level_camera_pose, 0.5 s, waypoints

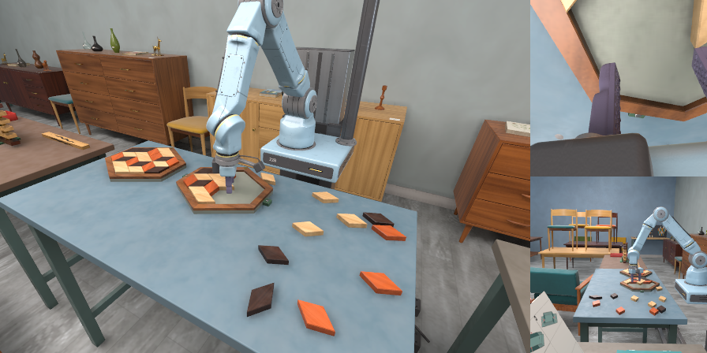R -99 411 661, 0 100 0, -1 0 100, 52. Base. Camera 469, 1 49 87, 100 -2 0
R475603415500600500499500600052 B500500500

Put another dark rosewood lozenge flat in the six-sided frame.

R497603374500600500503500600052
